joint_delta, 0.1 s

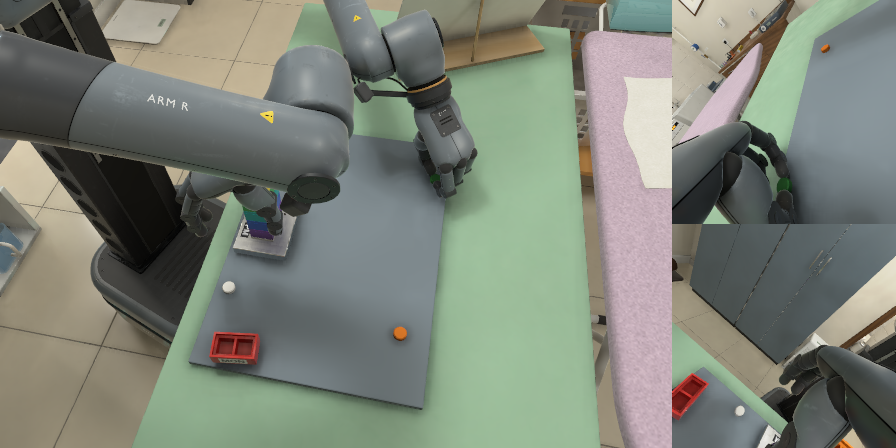R joints 92 47 -107 72 -61 101 11, 507 -174 156, 1 1 -100, -91 -41 -1, 73, tips 17 2 124, 28 92 124, 6 91 125, -13 41 66. L joints 36 34 -48 85 34 -52 18, 657 115 17, 4 7 -100, -87 50 0, 5, tips 17 -30 107, 25 -59 109, 6 -44 70, -13 -41 62. Torso joints 727. Base. Camera 800 -404 674, -30 46 -83, 86 52 -2

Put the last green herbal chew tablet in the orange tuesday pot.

R472512485449468493424501t500499499i500500500m500501500r500500500 L502508508542505461515496t501498499i500502499m500500499r500499499 B500500500
